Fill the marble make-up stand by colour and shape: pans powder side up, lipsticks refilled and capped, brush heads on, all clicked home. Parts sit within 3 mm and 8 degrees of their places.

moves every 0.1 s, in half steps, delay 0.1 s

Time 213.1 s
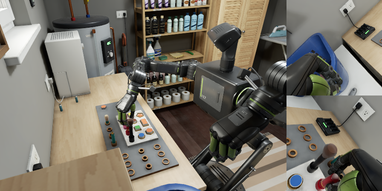C529 R474642439499600496436497424018t515530625i524563626m507564625r490543556l478542551e496606538 L542593336500600499597500524000t515459623i524451625m506450625r490459561l478460555e628593352

R504476503t500496500i500505500m500504500l500499503
R504456503t500505500i500496500m500496500r500498508l501498507
R504462503504498501500i500496500m500496500
R504478501508498502500t500506500i500494500m500495500r500499505
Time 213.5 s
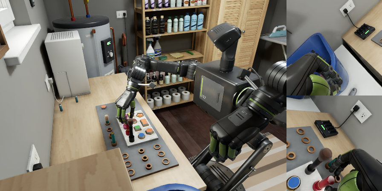C529 R474637439499600496436497424025t515527624i524567625m507567625r490540563l478540557e496603538 L542593336500600499597500524000t515459623i524451625m506450625r490459561l478460555e628593352

R504492501t500504500i500495500m500496500
Rt500503500i500495500m500496500
Rt500504500i500495500m500495500
Rt500504500i500495500m500496500
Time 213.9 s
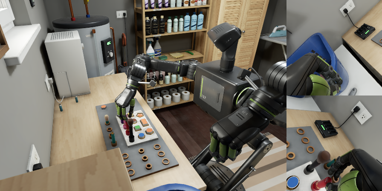C529 R474635438499600500436499423014t515533624i524561625m507562625r490540566l479539559e497601536 L542593335500600499597500524000t515459623i524451625m506450625r490459561l478460555e628593352

Rt500504500i500495500m500495500
Rt500504500i500494500m500495500
R504510503t500504500i500494500m500495500
R504520503t500504500i500494500m500495500
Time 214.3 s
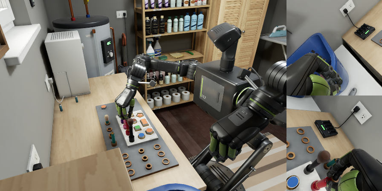C529 R474635439498600500436499423003t515537624i524555626m507556625r490540566l479539559e497601536 L542593336500600499597500524000t515459623i524451625m506450625r490459561l478460555e628593352

R504524503t500504500m500495500
R504524503t500502500m500500501
R504532503t501507497i499496498m500499499r500500499l500500499
R503538505r500500498l500500498
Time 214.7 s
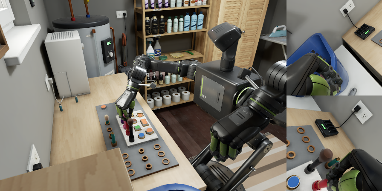C529 R474637438498600499436497423000t515539625i524550626m506550624r490540566l479539559e496603536 L542593336500600499597500524000t515459623i524451625m506450625r490459561l478460555e628593352

R503538505t501508497i498496498m500499500r500500497l501500497
R501534504t502509497r500500497
R499520504t502510497i498495498m500498500r500500497l501501497
R501502504
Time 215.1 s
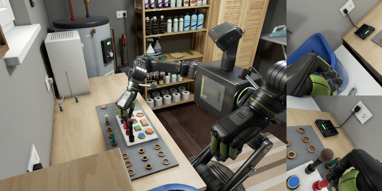C529 R474638438497600499436497423000t514541623i523550625m506550623r490540563l479539557e496604536 L542593336500600499597500524000t515459623i524451625m506450625r490459561l478460555e628593352

R503486505t503512496i498494497m500498499r500500497l500500498
R506472503t503512496i498493497m499497499r500501497l500500498
R507476503t502510497i499495498m499497499
Rt502511496i499494498l500501498
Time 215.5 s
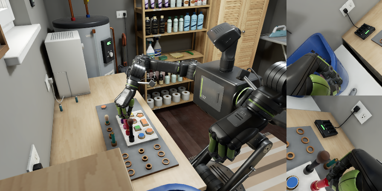C529 R473634438499600500436499423000t514543623i523549625m506551624r490540559l479540554e496602535 L541593335500600499597500524000t515459623i524451625m506450625r490459561l478460555e628593352

Rt502511495m500496498r500501499
Rt502513495i498493497m500495498r500501499l500501499
Rt502513495r500501498l500501499
R504500503i497493497l500501499
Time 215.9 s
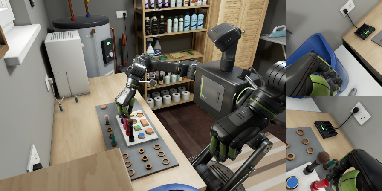C529 R474634439498600500436499423000t515544623i524549625m506551624r490542558l478541552e497601535 L542593336500600499597500524000t515459623i524451625m506450625r490459561l478460555e628593352

R500492500t502510496i498495498m500497498r499500500
R493482493500502500500t501499499i500504500m500504500r500500503l500500501e498496459
R478484479500506500500t500487501i502513501m500513501r500499504l501498506e498492438
R455498459500510500500t500483501i501516501m500514501r500499508l501498507
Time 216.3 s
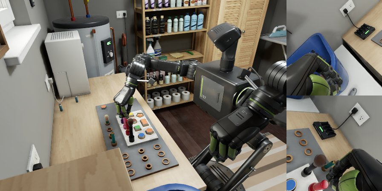C529 R472631437499600500435499424000t515543623i524551625m506553624r490542558l478541552e497600534 L542593336500600499597500524000t515459623i524451625m506450625r490459561l478460555e628593352

R441512446500512498500i500514500m500512501r500499506
R439524445500512498500r500499505l500499503
R457530461500510500500r500500502
R483536484r500500501
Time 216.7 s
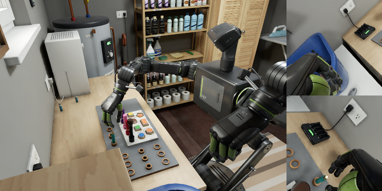C529 R458634425500600501429500430024t515527624i524566625m506567625r490540566l479539559e497600520 L542593335500600499597500524000t515459623i524451625m506450625r490459561l478460555e628593352

R500528502
R505512507
hold
hold
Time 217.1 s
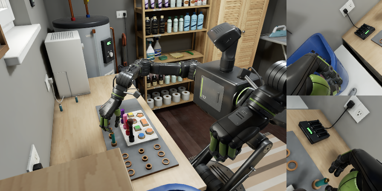C529 R457638424499600500428500431025t515526624i524567625m506567625r490540566l479539559e497602517 L542593336500600499597500524000t515459623i524451625m506450625r490459561l478460555e628593352

hold
hold
hold
R503500505
hold
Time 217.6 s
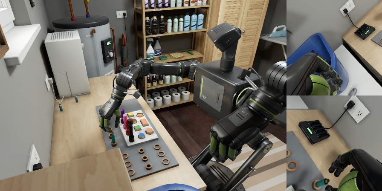C529 R457638424499600500428500431026t515526624i524567625m506567625r490540566l479539559e497602517 L542593336500600499597500524000t515459623i524451625m506450625r490459561l478460555e628593352

hold
hold
R503516505
R503534505
R503546505
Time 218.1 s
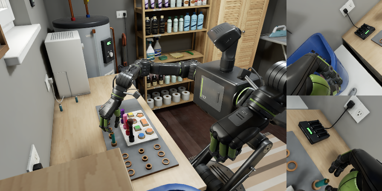C529 R457639424499600500428500431026t515526624i524567625m506567625r490540566l479539559e496603517 L542593336500600499597500524000t515459623i524451625m506450625r490459561l478460555e628593352

R504548503t500504500i500496500m500495500
R506538503498502502500e502528470
R505526505
R505512505500500500500t500503500i500496500m500495500
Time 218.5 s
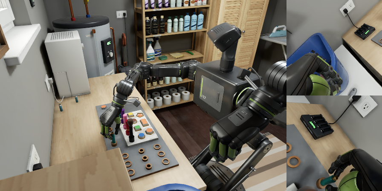C529 R456649423499600500428499431020t515529624i524564625m506564625r490540566l479539559e496608518 L542593336500600499597500524000t515459623i524451625m506450625r490459561l478460555e628593352

Rt500503500i500496500m500495500
Ri500496500m500495500
Rt500503500i500496500m500495500
Rt500503500i500496500m500495500
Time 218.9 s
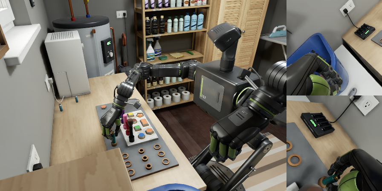C529 R456650424499600500428499431012t515532624i524560625m506558625r490540566l479539559e496608518 L542593336500600499597500524000t515459623i524451625m506450625r490459561l478460555e628593352

Rt500499500i499496500m500500499
R504496503t500501500i499500500m500499499
R504478503t501508498i499498499m500496498r500500499
R504456509t502514496i499496498m500494498r500500497l501500497
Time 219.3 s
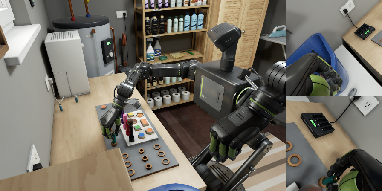C529 R456650423499600500428499431011t515531625i524557626m506557625r490540566l479539559e496608518 L542593336500600499597500524000t515459623i524451625m506450625r490459561l478460555e628593352

R507444536500502500500t501513496i499495498
R509440569i499494498m499494497r500500497
R507444589498504500500t500512496m499493497r500500497l501501497e500486543
R508448595498504500500r500500497e503488549
